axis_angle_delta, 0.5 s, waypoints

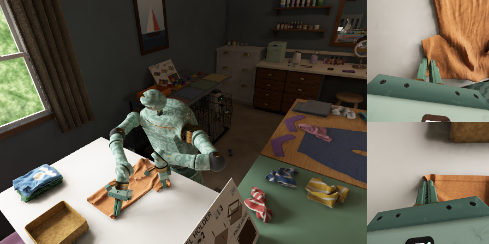R 709 144 18, 57 15 -81, 26 -97 1, 3. L 437 225 14, 0 0 -100, -61 -79 0, 8. Base. Camera 1071 877 920, -69 -53 -49, -58 81 -6

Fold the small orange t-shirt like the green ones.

right position: 0.1 -0.3 1.0; rotation: -0.17 0.53 -0.83 2.2; gripper: 0.0
left position: -0.3 -0.4 2.1; rotation: -0.28 -0.21 0.94 4.8; gripper: 0.1
base: 0.0 0.0 0.0
